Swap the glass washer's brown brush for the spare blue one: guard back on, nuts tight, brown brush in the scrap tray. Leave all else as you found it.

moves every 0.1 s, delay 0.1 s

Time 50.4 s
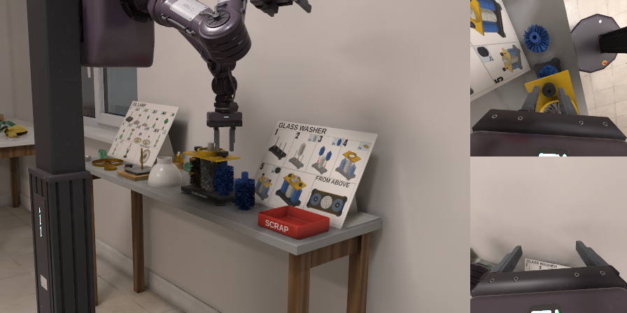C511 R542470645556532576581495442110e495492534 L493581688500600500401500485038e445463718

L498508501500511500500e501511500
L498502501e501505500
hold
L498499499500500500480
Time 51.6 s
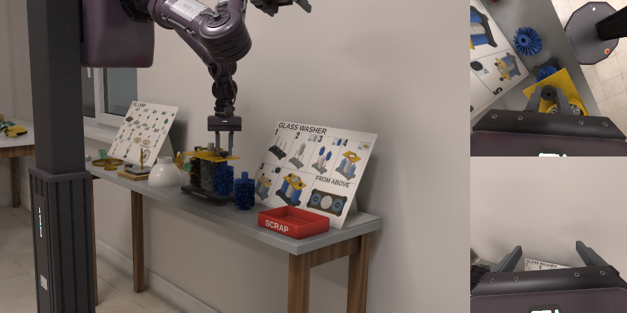C511 R542470645556532576581495442110e496492534 L493584688500600500402500480029e444467719

L499500500500450499500
L499500500500448500500
L498500500500448500500
L498500500500448499500
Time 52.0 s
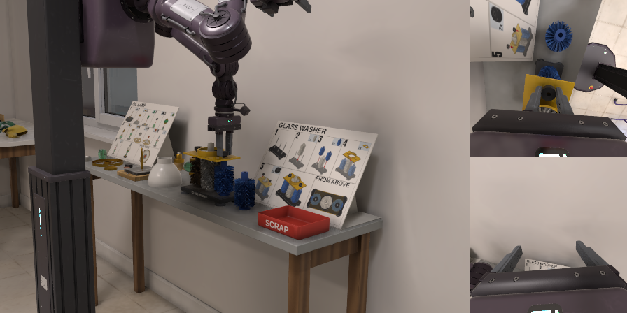C511 R542470645556532576581495442110e495492534 L493584688500600500445500417029e441474722

L498500500500448500500
L498500500500449500500
L498500500500448500500
L498500500500448500500
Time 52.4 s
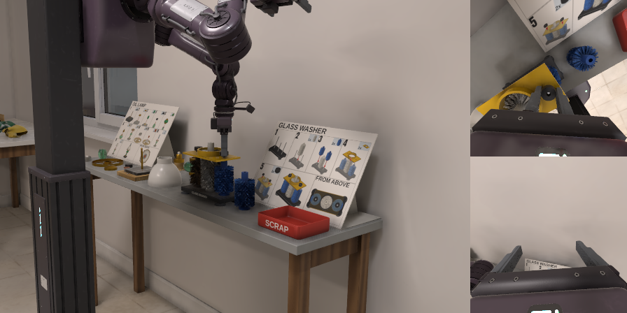C511 R542470645556532576581495442110e495492534 L493584688500600500522500402029e437482725

L498500500500449500500
L498500500500449500500e497512498
L498500500500449500500
L498500499500448500500
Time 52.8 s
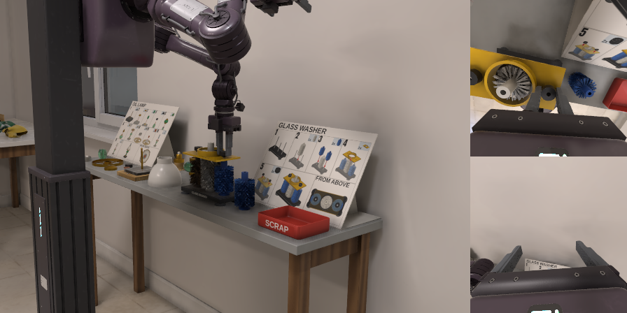C511 R542470645556532576581495442110e495492534 L493584688500600500585500447029e435488725

L498500499500448500500e501506497
L498500499500449500500e502500498
L498500499500449500500e502500498
L498500499500448500500e502499498
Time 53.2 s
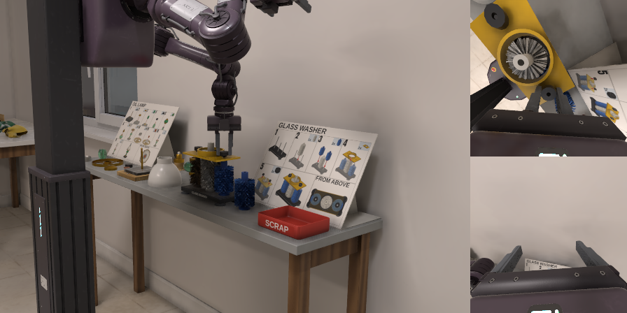C511 R542470645556532576581495442110e495492534 L493584688500600500597500524029e434489725

L498500499500448500500e502500498
L498500499500448500500e502499498
L499500499500449500500
L499500500500452500500e502500498
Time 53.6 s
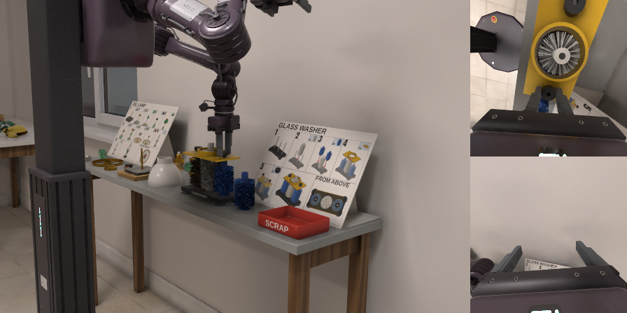C511 R542470645556532576581495442110e495492534 L493584688500600500550500587029e434490725

L499500500500471500500
L499500500500490500500
hold
hold
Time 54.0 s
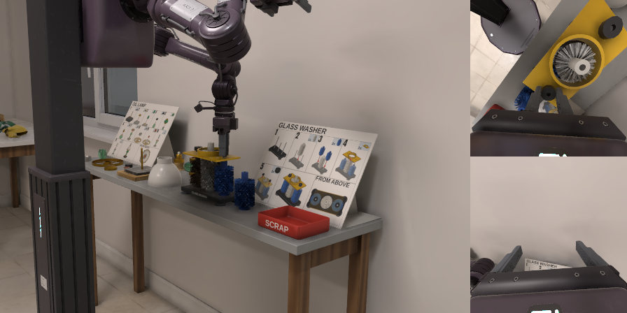C511 R542470645556532576581495442110e495492534 L493584688500600500525500597029e434489725

L499500500500500500510
hold
hold
hold
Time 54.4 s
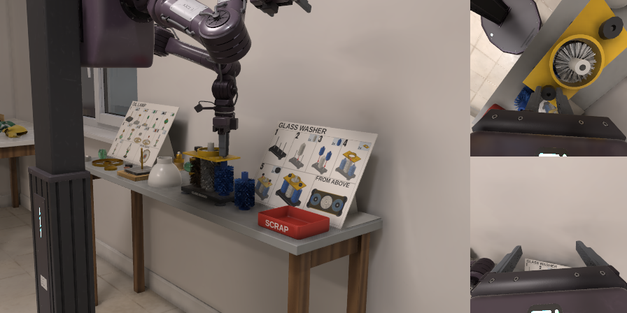C511 R542470645556532576581495442110e495492534 L493584688500600500525500597033e434489725

hold
L498499500
L498498500500502500500
L498492500500508500500
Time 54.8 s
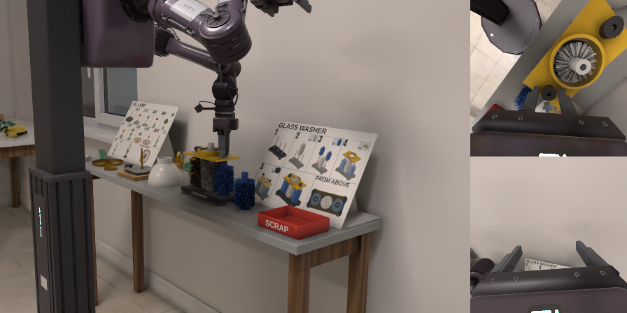C511 R542470645556532576581495442110e495492534 L493584688500600500526500596039e435489725

L499487500500517500500
L499491501500533500500e503485502
L498497500499547500500e506483500
L499499500500552500500
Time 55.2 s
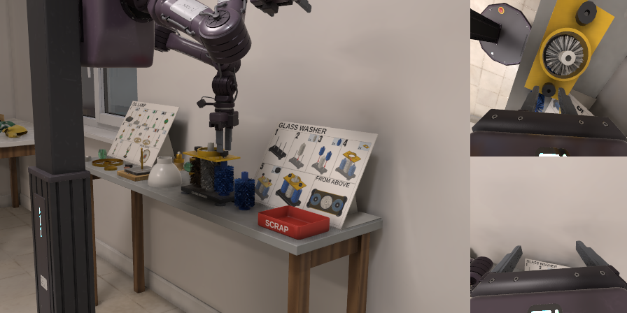C511 R542470645556532576581495442110e495492534 L493580688500600500568500573039e436483725

L499499500500553499500
L499499500500553500500
L498499500500553500500
L499499500500553500500e507482495
